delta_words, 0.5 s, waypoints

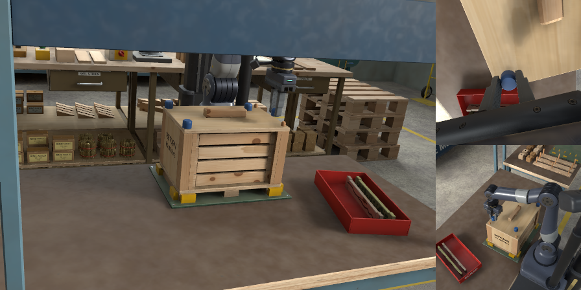R 216 365 1371, 0 100 0, -35 0 94, 26. Base. Camera 635, 3 34 94, 99 -10 0

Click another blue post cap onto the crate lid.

R right 26 down 18 near 6 tipaway 0 close 12 B500500500
